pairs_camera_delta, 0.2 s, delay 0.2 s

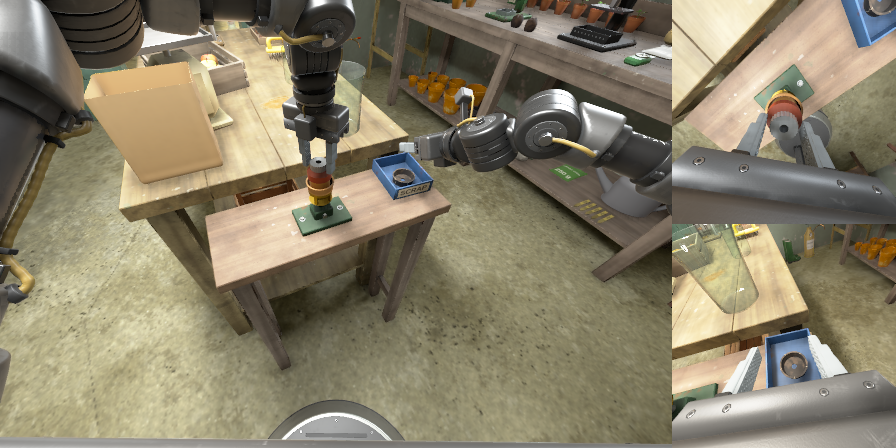R 196 -190 644, -28 -27 92, 94 -25 22, 66. L -36 -125 552, 0 66 75, 88 35 -31, 46. Camera 500, 0 -66 -76

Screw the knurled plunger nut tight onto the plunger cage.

R: position x=+0 y=+0 z=+0 | L: position x=-1 y=+0 z=+0 rotation rx=+0.1 ry=-17.7 rz=-20.3 grip=-40
